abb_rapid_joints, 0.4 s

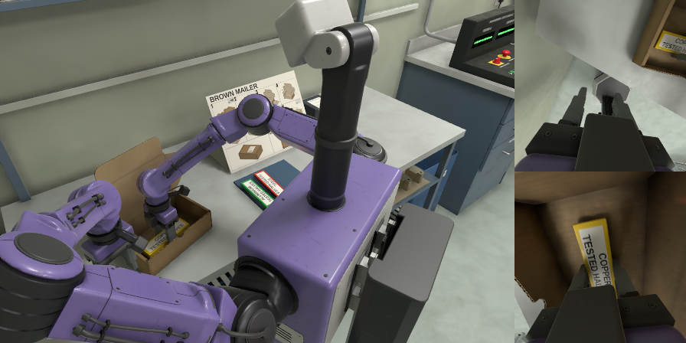R joints 103 2 50 71 -42 -69 -11, 544 -3 21, 0 0 -100, 100 -6 0, 44. L joints 153 39 26 122 -35 -71 65, 423 221 177, -1 0 -100, -1 -100 0, 49. Torso joints 789. Base. Camera -123 469 856, 45 -65 -61, -83 -56 -1
T_ROB_R: MoveAbsJ [102.7,1.8,49.9,70.7,-42.4,-69.3,-11.5], vmax, fine, tool0;
T_ROB_R: g_MoveTo 44.5;
T_ROB_L: MoveAbsJ [152.6,39.1,26.4,121.8,-35.1,-70.7,65.4], vmax, fine, tool0;
T_ROB_L: g_MoveTo 49.3;
Set_torso [788.5];
Set_base [0.0,0.0,0.0];

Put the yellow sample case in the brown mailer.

T_ROB_R: MoveAbsJ [102.7,1.9,49.7,71.2,-43.0,-68.5,-11.4], vmax, fine, tool0;
T_ROB_R: g_MoveTo 62.5;
